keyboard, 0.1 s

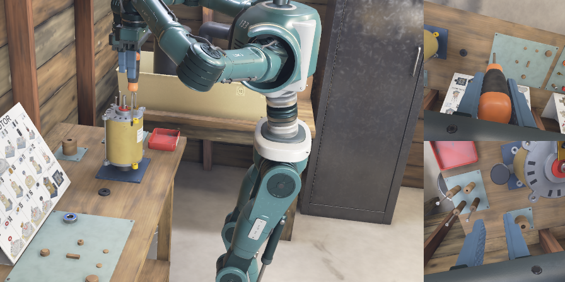R -255 601 1774, 1 100 2, -11 2 -99, 25. L -167 462 1339, -2 100 0, -12 -1 -99, 29. Base. Camera 921, 3 43 90, 100 -7 0

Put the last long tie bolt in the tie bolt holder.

R> a4 s23 L> x28
